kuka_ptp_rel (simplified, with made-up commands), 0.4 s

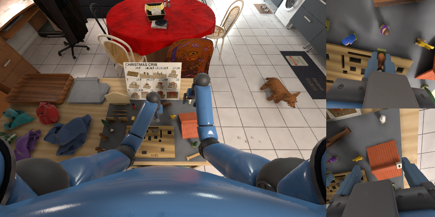R joints -4 18 97 0 -109 4, 553 -186 210, 10 0 -99, 0 -100 0, 94. L joints -22 14 84 0 -98 24, 495 50 110, 1 0 -100, 4 -100 0, 17. Torso joints 801. Base. Head 0 60. Camera 97 0 910, 50 0 -87, 0 -100 0

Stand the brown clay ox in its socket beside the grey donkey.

R: PTP_REL {A1 0.01, A2 0.02, A3 -0.05, A4 0.00, A5 0.02, A6 -0.01}
L: PTP_REL {A1 2.97, A2 -7.38, A3 9.32, A4 -0.18, A5 -1.68, A6 31.23}
L: GRIP(0.2)
